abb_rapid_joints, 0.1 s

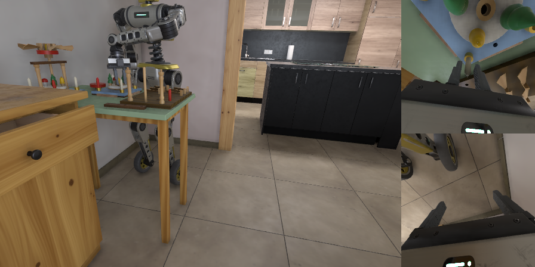R joints -31 16 -30 31 -33 2 -117, -143 -290 469, -7 5 -100, 6 -100 -5, 110. L joints 69 26 -95 100 -119 88 -43, 414 103 855, 10 18 -98, -87 50 0, 28. Torso joints 465. Base. Camera 1265 1021 1032, -83 -42 -36, -47 88 4
T_ROB_R: MoveAbsJ [-31.4,15.6,-29.8,30.8,-33.4,1.9,-116.9], vmax, fine, tool0;
T_ROB_R: g_MoveTo 110.0;
T_ROB_L: MoveAbsJ [69.3,26.0,-95.2,99.6,-119.3,88.1,-42.7], vmax, fine, tool0;
T_ROB_L: g_MoveTo 28.1;
Set_torso [465.1];
Set_base [0.0,0.0,0.0];

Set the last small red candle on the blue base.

T_ROB_R: MoveAbsJ [-31.3,15.5,-29.6,30.7,-33.4,2.0,-117.0], vmax, fine, tool0;
T_ROB_L: MoveAbsJ [70.9,26.7,-94.1,101.4,-117.7,89.9,-42.4], vmax, fine, tool0;
